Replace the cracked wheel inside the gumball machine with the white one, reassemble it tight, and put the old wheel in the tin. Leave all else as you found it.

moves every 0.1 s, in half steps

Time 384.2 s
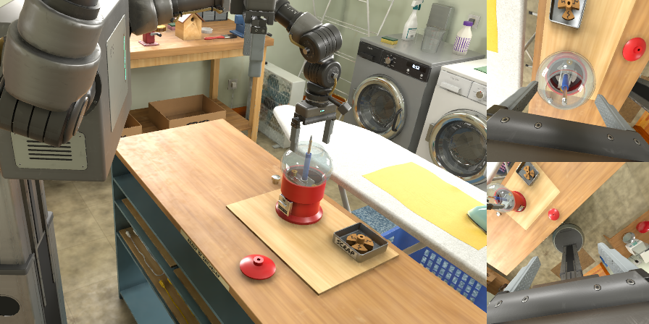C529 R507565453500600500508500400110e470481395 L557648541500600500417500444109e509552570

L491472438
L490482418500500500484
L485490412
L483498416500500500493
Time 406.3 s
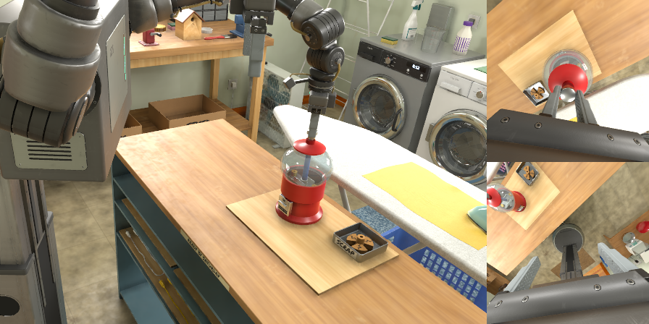C529 R507565453500600500508500400110e470481395 L558639543500600500526500596028e507545570

L500500500500612500500e500504503
L500500500500612500500
L500500500500612500500e500500500
L500500500500612500500
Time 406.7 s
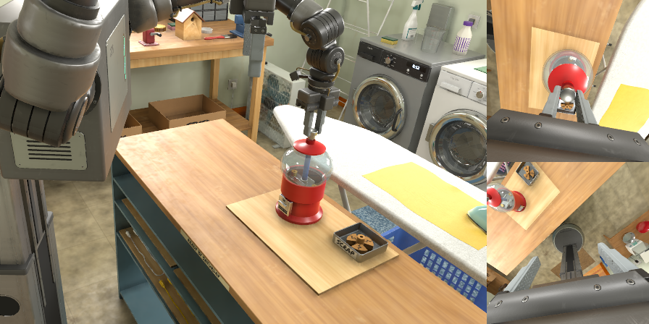C529 R507565453500600500508500400110e470481395 L558639543500600500589500546028e507545570

L500500500500610500500e500504503
L500500500500612500500
L500500500500604500500
L500500500500566500500
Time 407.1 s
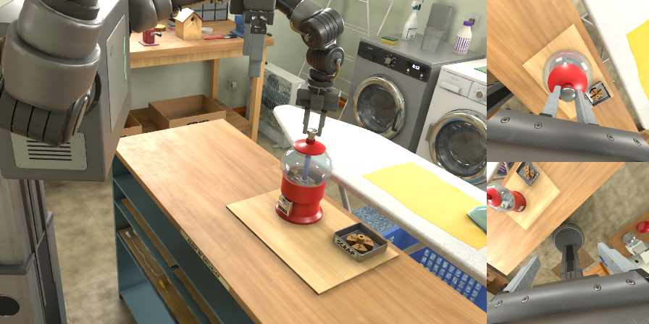C529 R507565453500600500508500400110e470481395 L558639543500600500595500468028e507544569

hold
L500500500500504500500
hold
L500500500500500500510
